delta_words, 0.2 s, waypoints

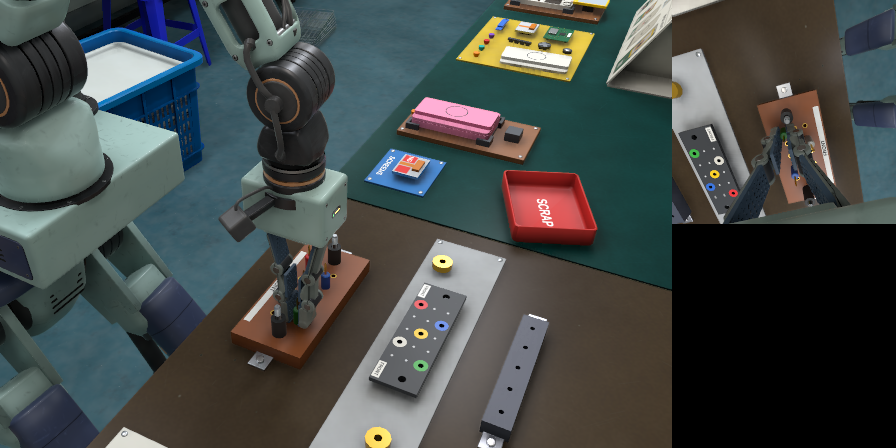R -42 569 596, 0 100 -1, -90 0 44, 10. Camera 613, 0 60 80, 100 0 0

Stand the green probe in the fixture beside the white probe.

R right 0 open 12
